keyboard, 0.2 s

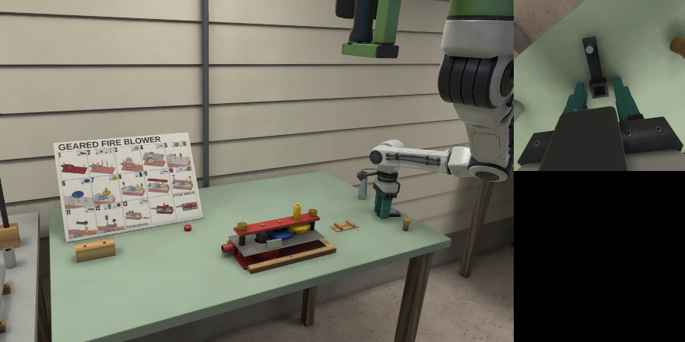R 464 592 1285, 0 100 0, 9 0 -100, 43. Base. Camera 609, 1 33 94, 100 -4 0

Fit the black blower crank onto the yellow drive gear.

> f1
